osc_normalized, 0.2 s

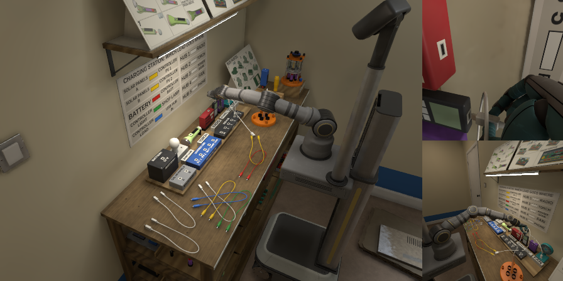R 697 -194 147, 6 -74 -67, 100 0 9, 0, tips 13 30 91, 15 47 93, 5 38 53. Base. Camera 0 1216 1002, 37 -71 -60, -89 -46 0

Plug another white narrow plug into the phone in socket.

[0.010, -0.014, -0.012, 0.002, 0.025, 0.028, 1.00, 0.000, 0.000, 0.000, 0.000, 0.000, 0.000, 0.000, 0.000, 0.000, 0.000, 0.000, 0.000]
